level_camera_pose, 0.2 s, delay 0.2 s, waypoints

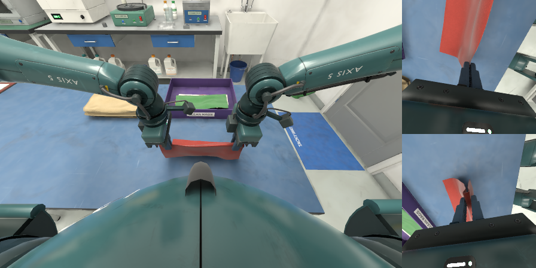R 108 350 236, -5 100 1, 1 1 -100, 13. L -104 353 236, 5 100 2, 0 2 -100, 3. Base. Head 0 52. Camera 466, 0 78 62, 100 0 0
R527588309495600501501501400013 L474588309505600502500502400003 B500500500 E500500

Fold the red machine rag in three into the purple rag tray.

R527588309495600501501501400007 L474588309505600502500502400005 E499500
